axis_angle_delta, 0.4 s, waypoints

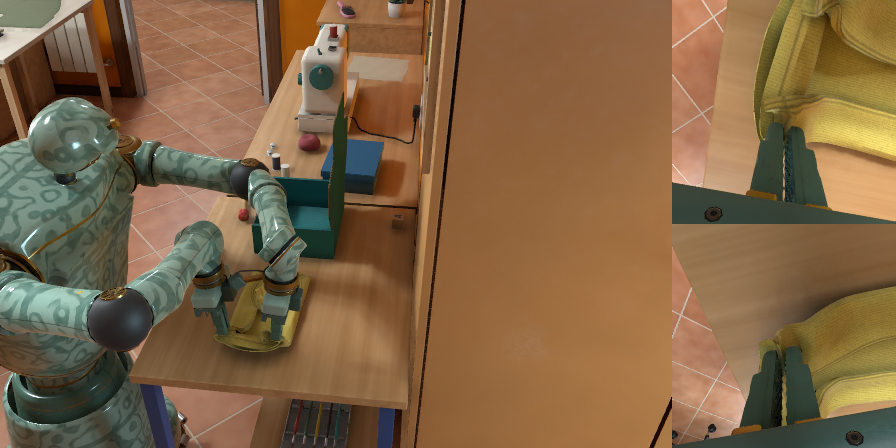R 456 -39 79, 13 -3 -99, -9 100 -4, 6. L 569 -32 79, -10 -5 -99, -9 100 -4, 4. Base. Camera 893 -945 1026, -17 80 -58, 98 21 0

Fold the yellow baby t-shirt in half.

right position: -0.2 3.1 2.8; rotation: -0.90 -0.44 0.01 2.2; gripper: 0.7
left position: -0.2 3.2 2.9; rotation: -0.86 -0.49 0.15 2.3; gripper: 0.1
base: 0.0 0.0 0.0
